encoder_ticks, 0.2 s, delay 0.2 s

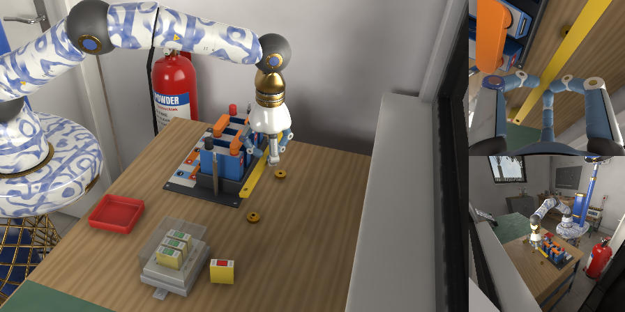R joints -2 52 24 57 -20 73 27, 651 139 119, 3 0 -100, 100 -6 2, 15, tips 0 -21 133, 10 8 129, -10 8 129. Torso joints 482. Base. Camera 825 -586 692, -26 75 -61, 94 33 0
2028,2637,2326,2701,1820,2879,2352,15,0,-21,133,10,8,129,-10,8,129,482,0,0,2048

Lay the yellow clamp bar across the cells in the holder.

1998,2509,2343,2856,1842,2845,2418,1,0,-14,128,8,5,127,-8,5,128,482,0,0,2048
